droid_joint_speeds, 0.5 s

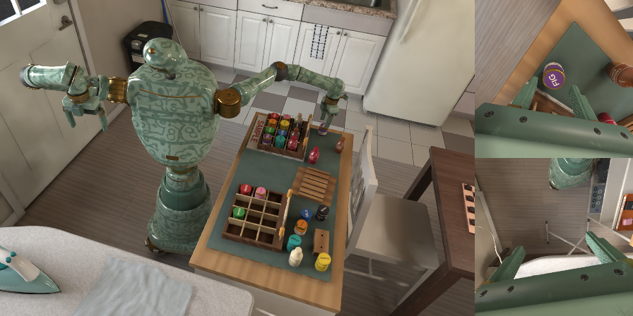R joints 135 56 -89 118 -107 139 -165, 331 -245 337, 0 0 -100, 0 100 0, 110. L joints 84 145 -103 61 138 -93 -133, -188 727 96, 3 0 -100, 96 28 2, 57. Torso joints 360. Base. Camera 1227 354 1149, -71 -3 -70, -11 99 6

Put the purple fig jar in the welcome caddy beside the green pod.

[0.00, 0.00, 0.00, 0.00, 0.00, 0.00, 0.00, 0.00, 0.03, -0.03, -0.06, -0.02, -0.05, 0.06, 0.00, 0.48, 0.000, 0.000, 0.000, 0.000]
